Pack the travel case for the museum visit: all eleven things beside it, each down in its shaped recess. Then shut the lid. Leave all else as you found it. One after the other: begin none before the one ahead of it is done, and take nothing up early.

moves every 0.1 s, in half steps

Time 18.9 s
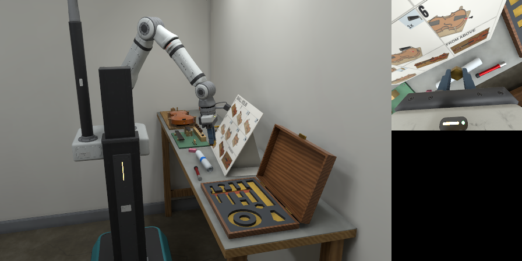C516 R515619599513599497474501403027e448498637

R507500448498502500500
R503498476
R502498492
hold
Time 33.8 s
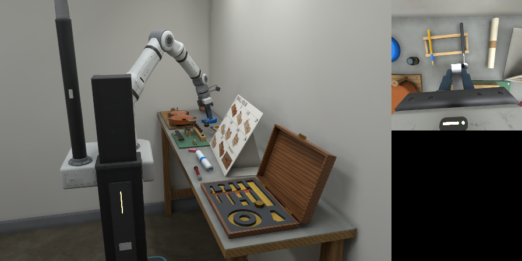C516 R515621716525597508530500405023e456509651

R417498428
R429498416
R444498407498502502500
R464498399
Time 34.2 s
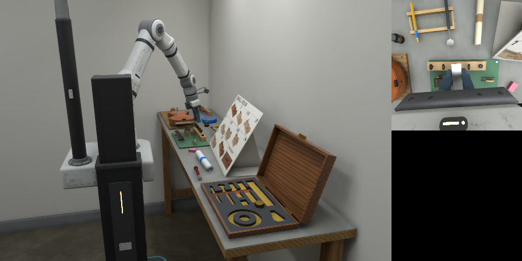C516 R499621698524597507529500404023e448498641

R481500392
R500500390500502502500
R512498390
R523498390
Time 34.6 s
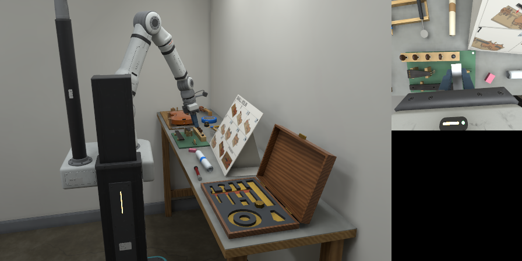C516 R498621675523597507529501404023e445491628

R526500391498502502500
R526500393
R526498393
R526498391
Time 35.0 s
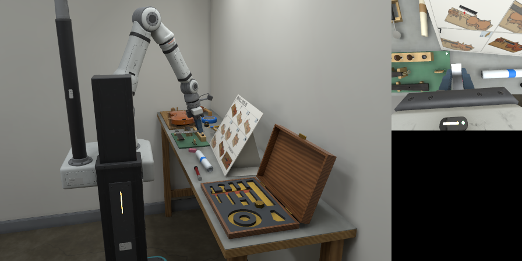C516 R503621651522597507528500404023e446488617

R528498391500502500500
R528500393
R528498393498502502500
R528498391498502502500
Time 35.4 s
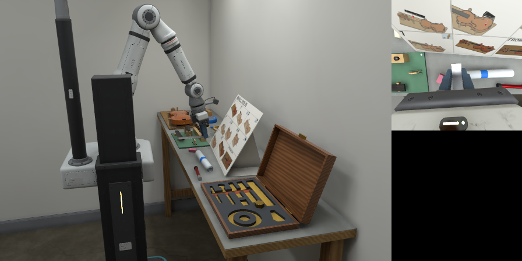C516 R508621627522597507527501404023e448487606

R528500391
R528500391498502500500
R528500391
R528500391498502502500
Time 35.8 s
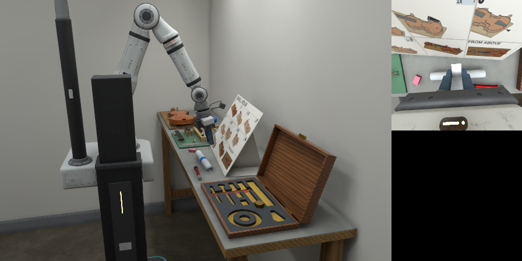C516 R514621604522597506526500403023e450487597

R528500391
R528500391
R528500391
R528500391500502502500
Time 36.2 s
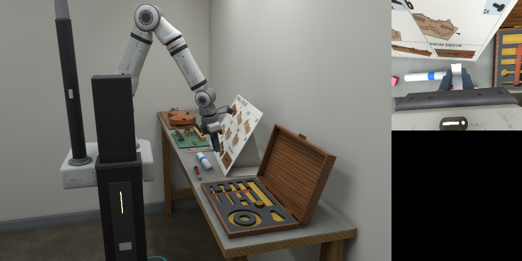C516 R519621580521598506526500403023e454489587

R530500392
R532500392
R536500393498502500500
R542500394
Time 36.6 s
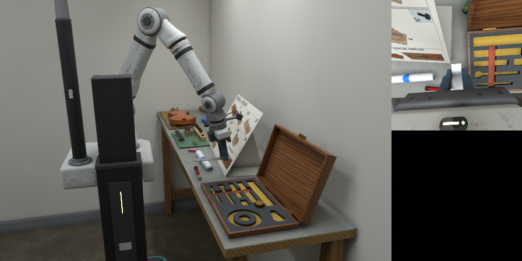C516 R526621557520598506524501403023e459492576

R546502397
R552506405
R557516414498502502500
R547542438
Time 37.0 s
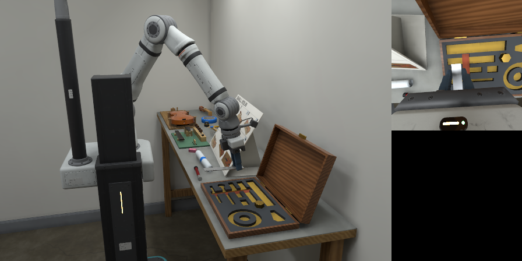C516 R536623536519598505524500403023e467500565

R530566463
R513564484
R503548495
R500524500
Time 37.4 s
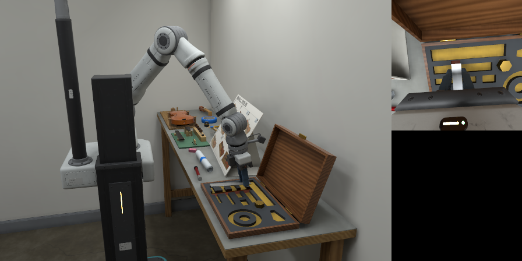C516 R540635530519598504523500403023e475509559

R500508502
hold
hold
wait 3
R502506502
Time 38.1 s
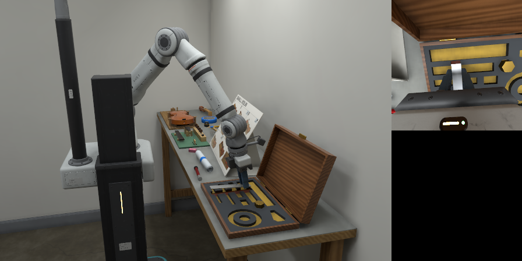C516 R540636530519598504523500403023e476510559

R503514505
R503518505
R502516502
R500510500502500498500
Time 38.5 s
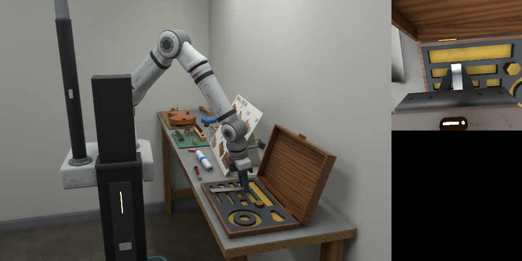C516 R541640531520598504523500403023e478512558

R500506500503500495500
R500506500502500492500
R500504500502500492500
hold
